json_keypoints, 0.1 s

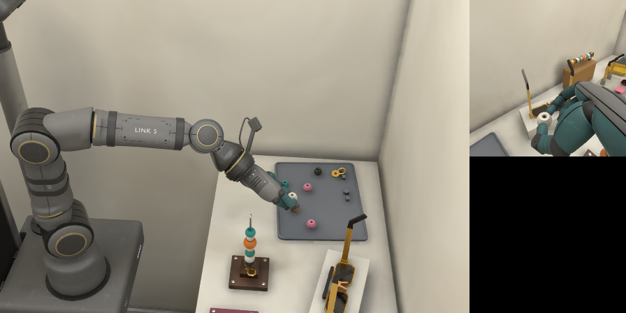R 543 -4 987, 64 31 -70, 44 -90 0, 8, tips 15 24 90, 15 52 92, 6 38 53. Base. Camera 489 -868 1824, -6 76 -65, 100 7 0
{"arm": {"points": [466.1, -40.9, 1071.1, 536.5, 8.9, 986.5, 548.8, -16.3, 986.5], "thumb": [14.7, 24.5, 90.4], "index": [14.8, 52.3, 91.8], "middle": [5.7, 37.9, 53.1]}, "base": [0.0, 0.0, 0.000]}

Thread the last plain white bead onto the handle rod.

{"arm": {"points": [416.9, -75.4, 1105.5, 490.3, -32.5, 1020.3, 498.3, -50.8, 1020.2], "thumb": [14.9, 30.9, 87.6], "index": [15.9, 45.8, 88.8], "middle": [5.7, 37.9, 52.7]}, "base": [0.0, 0.1, -0.001]}
